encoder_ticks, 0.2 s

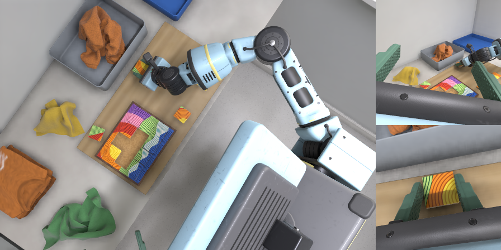R joints 127 33 -111 90 -138 51 79, 717 -174 44, 75 4 -66, 6 -100 1, 49. L joints 30 84 44 144 -95 38 17, 419 242 400, 79 -61 -7, -61 -75 -25, 110. Torso joints 318. Base. Camera 417 -47 993, 3 -6 -100, -82 -58 1
3488,2418,789,3071,481,2623,2948,49,2390,3006,2549,3686,970,2481,2246,110,318,0,0,2048

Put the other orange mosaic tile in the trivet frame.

3508,2440,790,3089,520,2572,2868,44,2390,3006,2549,3686,970,2481,2246,110,318,0,0,2048
